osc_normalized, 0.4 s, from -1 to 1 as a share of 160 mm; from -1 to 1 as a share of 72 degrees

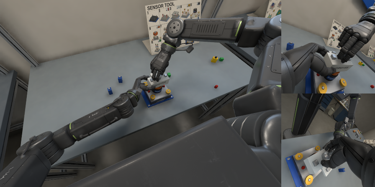R 427 -256 154, 1 0 -100, -46 89 -1, 32, tips 13 17 104, 20 62 106, 6 62 105, -8 34 55, -18 33 49. L 428 -216 120, 0 -94 -34, -100 0 0, 40, tips 13 -13 104, 20 -65 105, 5 -65 105, -8 -36 47, -18 -35 43. Base. Head -23 57. Camera 118 -29 582, 50 -21 -84, -39 -92 0

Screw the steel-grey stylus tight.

[0.005, -0.002, 0.005, -0.006, -0.001, 0.273, 0.21, 0.000, 0.000, 0.000, 0.000, 0.000, 0.000, 0.000, 0.000, 0.000, 0.000, 0.000, 0.000, 0.000, 0.000, 0.000, 0.000, 0.000, 0.000, 0.000, 0.000, 0.000, 0.37, 0.000, 0.000, 0.000, 0.000, 0.000, 0.000, 0.000, 0.000, 0.000, 0.000, 0.000, 0.000, 0.000, 0.000, 0.000, 0.000, 0.000, 0.000, 0.000, 0.000]
